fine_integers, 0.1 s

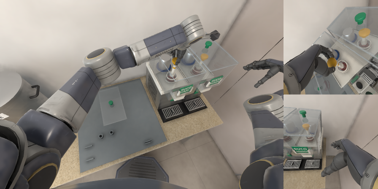R 561 -497 356, -4 50 -87, 100 8 0, 96, tips 15 -12 123, 21 106 124, 4 106 125, -13 107 122, -28 104 102. L 605 -124 391, -3 -5 -100, -99 -14 3, 31, tips 11 -23 124, 26 -67 126, 6 -70 125, -10 -43 56, -22 -42 51. Base. Head 6 57. Camera 105 4 818, 54 5 -84, 10 -100 0
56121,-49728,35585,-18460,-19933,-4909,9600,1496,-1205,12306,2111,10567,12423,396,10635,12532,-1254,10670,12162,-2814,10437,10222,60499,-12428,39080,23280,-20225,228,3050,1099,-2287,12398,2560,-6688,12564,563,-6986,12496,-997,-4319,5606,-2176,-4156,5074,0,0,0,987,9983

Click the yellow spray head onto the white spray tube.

56120,-49731,35574,-18464,-19936,-4902,9600,1492,-1200,12307,2112,10562,12425,393,10631,12533,-1256,10666,12164,-2815,10434,10224,60467,-12468,39036,23278,-20225,223,1579,1879,-6580,10502,2126,-4494,11766,515,-4914,11597,-1009,-4344,5595,-2137,-4156,5070,-3,-2,3,993,9982
